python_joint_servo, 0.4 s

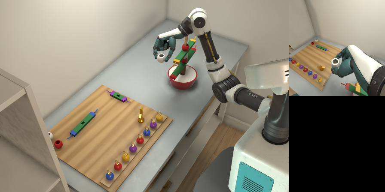R joints 64 23 92 62 -108 20, 600 -222 299, -14 53 -84, 95 30 3, 18, tips 15 23 124, 15 69 125, 6 45 63, -10 43 56, -22 42 51. Torso joints 247. Base. Camera -36 582 1074, 48 -52 -70, -74 -67 0
arm.servo_j([1.112, 0.396, 1.601, 1.085, -1.884, 0.356])
arm.gripper.move(0.018)
arm.move_thumb(0.015, 0.023, 0.124)
arm.move_index(0.015, 0.069, 0.125)
arm.move_middle(0.006, 0.045, 0.063)
arm.move_ring(-0.010, 0.043, 0.056)
arm.move_little(-0.022, 0.042, 0.051)
torso.move(0.247)
base.move(0.000, 0.000, 0.000)

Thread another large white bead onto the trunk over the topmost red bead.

arm.servo_j([1.259, 0.546, 1.458, 1.073, -1.884, 0.397])
arm.gripper.move(0.003)
arm.move_thumb(0.016, 0.040, 0.120)
arm.move_index(0.017, 0.052, 0.120)
arm.move_ring(-0.010, 0.044, 0.056)
